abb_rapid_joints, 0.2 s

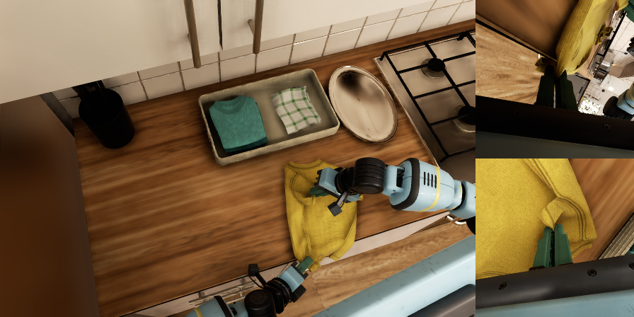R joints 122 28 -85 89 89 -70 -83, 602 -53 956, 25 36 -90, 52 74 44, 3. L joints 118 52 -104 136 -145 27 -40, 431 35 922, 38 -79 -49, 22 -43 87, 5. Torso joints 367. Base. Camera 330 266 1944, 40 -13 -91, -29 -96 1
T_ROB_R: MoveAbsJ [122.1,28.1,-85.4,89.4,89.2,-69.9,-83.3], vmax, fine, tool0;
T_ROB_R: g_MoveTo 2.7;
T_ROB_L: MoveAbsJ [117.6,52.2,-103.9,136.2,-145.0,27.5,-40.0], vmax, fine, tool0;
T_ROB_L: g_MoveTo 4.7;
Set_torso [367.4];
Set_base [0.0,0.0,0.0];

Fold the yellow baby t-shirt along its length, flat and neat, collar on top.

T_ROB_R: MoveAbsJ [118.9,33.0,-84.6,95.1,85.6,-63.4,-82.3], vmax, fine, tool0;
T_ROB_R: g_MoveTo 0.6;
T_ROB_L: g_MoveTo 2.3;
